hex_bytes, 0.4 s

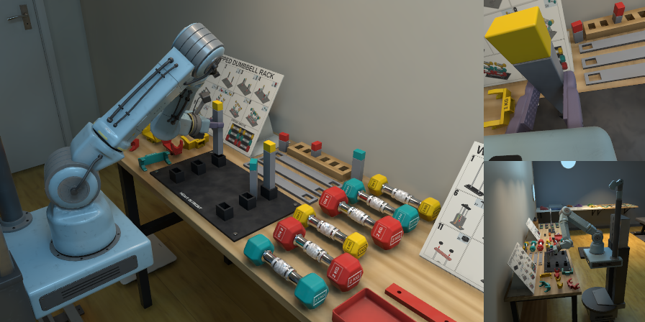R -84 585 1336, 76 29 58, 61 0 -79, 29. Base. Camera 745, -1 47 88, 100 2 0

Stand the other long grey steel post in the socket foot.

7EB7DE7F88038347FBFE7800800800
